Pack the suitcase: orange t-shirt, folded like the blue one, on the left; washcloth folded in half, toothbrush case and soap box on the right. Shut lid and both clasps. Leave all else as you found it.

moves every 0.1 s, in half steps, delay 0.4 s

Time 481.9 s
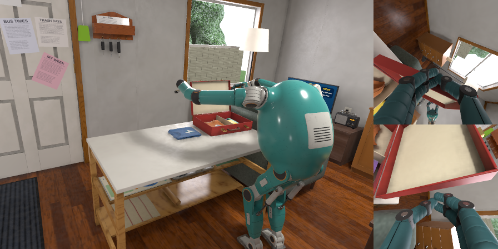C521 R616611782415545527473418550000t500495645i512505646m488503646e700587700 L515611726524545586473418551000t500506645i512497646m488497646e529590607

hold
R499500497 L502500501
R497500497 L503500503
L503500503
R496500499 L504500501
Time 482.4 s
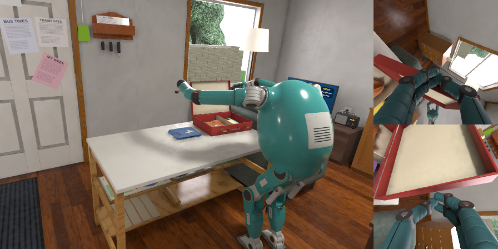C521 R615611781415545528473418550000t500495645i512505646m488503646e700587700 L515611727524545586473418551000t500506645i512497646m488497646e529590607

R494500498 L504500501
R494500498 L504500501
R496500499
R497500497 L506500502500500500500
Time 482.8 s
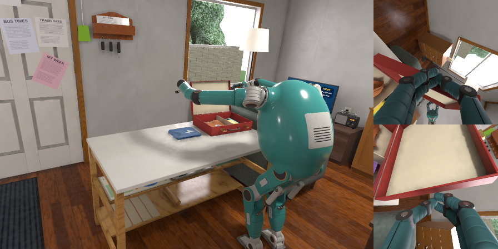C521 R615611781415545528473418550000t500495645i512505646m488503646e700587700 L516611727524545586473418551000t500506645i512497646m488497646e529590608

R495500496
L505500504500500500500
hold
L507500504
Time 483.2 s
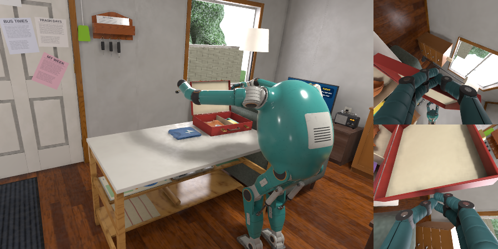C521 R614611781415545528473418550000t500495645i512504646m488503646e700588700 L516611727524545586473418551000t500506645i512497646m488498646e529590607

hold
hold
R493500496
hold
hold
R495500496
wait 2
R496498494 L508498501
R497498490498500499500 L511498498498500499500
R499496485496500499500 L513496494497500497500
R500496483496498499500 L513494492497502497500t500499499
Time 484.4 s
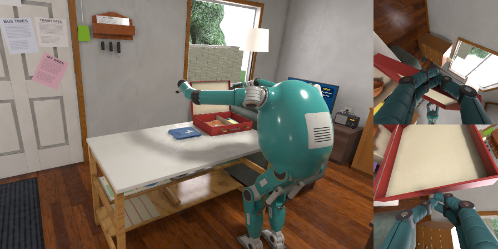C521 R614611781415545528473418551000t500495645i512504646m488503646e701588700 L516611727523545586473418551000t500506645i512497646m488498646e529590607

R500496481496498499500 L516494491497502497500
R501496479494498498500 L517494489
R503496478494498498500 L517494489496502499500
R501496477494498498500 L517496487495502496500
